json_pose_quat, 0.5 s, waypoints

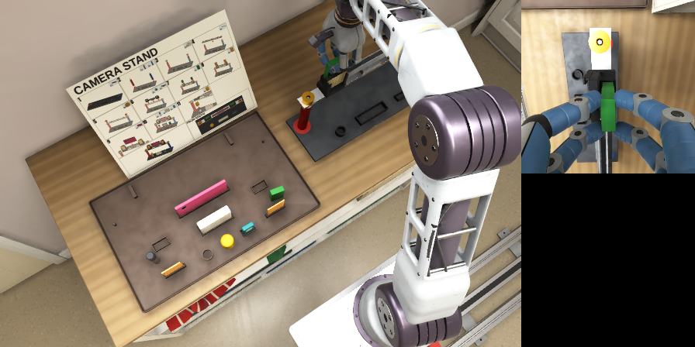R 817 -194 257, 0 1 -100, 100 0 0, 10, tips 18 -13 146, 18 13 146, -18 13 146, -18 -12 146. Camera 418 272 1097, 29 -19 -94, -54 -84 0
{"arm": {"position": [0.817, -0.194, 0.257], "rotation": [0.003, -0.707, -0.707, -0.002], "gripper": 0.010, "thumb": [0.018, -0.013, 0.146], "index": [0.018, 0.013, 0.146], "middle": [-0.018, 0.013, 0.146], "ring": [-0.018, -0.012, 0.146]}}

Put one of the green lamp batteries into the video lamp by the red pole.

{"arm": {"position": [0.817, -0.194, 0.245], "gripper": 0.000, "thumb": [0.019, -0.003, 0.141], "index": [0.018, -0.003, 0.139], "middle": [-0.018, -0.001, 0.140], "ring": [-0.018, 0.003, 0.140]}}
